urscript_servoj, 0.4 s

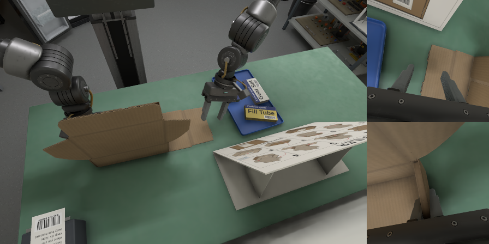R joints 97 12 -120 100 -60 -22 -3, 578 -114 28, 41 -1 -91, 0 -100 2, 9. L joints 97 52 -120 110 -38 -13 -35, 556 290 43, 39 -28 -88, -1 -95 30, 58. Torso joints 742. Base. Camera 872 78 629, -47 16 -87, 25 97 4
servoj([1.6953, 0.2040, -2.1009, 1.7441, -1.0451, -0.3840, -0.0606]) # right
rq_move(234) # right
servoj([1.6949, 0.9123, -2.0999, 1.9247, -0.6593, -0.2282, -0.6130]) # left
rq_move(121) # left
set_torso([0.742])
set_base([0.000, 0.000, 0.0000])

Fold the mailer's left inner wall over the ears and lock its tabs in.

servoj([1.6845, 0.1882, -2.1122, 1.7309, -1.0513, -0.4003, -0.0546]) # right
rq_move(240) # right
servoj([1.6517, 0.9809, -2.0142, 1.9725, -0.5156, -0.1649, -0.5854]) # left
rq_move(100) # left
set_base([0.000, 0.000, 0.0004])
